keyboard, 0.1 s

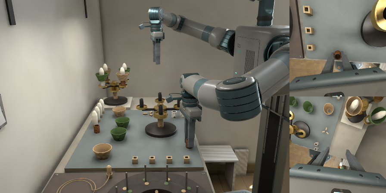R 60 270 1456, 0 100 0, -14 0 99, 70. L 169 522 952, 0 100 -1, -17 1 99, 28. Base. Camera 564, -1 31 95, 100 3 0

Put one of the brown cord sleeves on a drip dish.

L> a1 r14 w6 x3
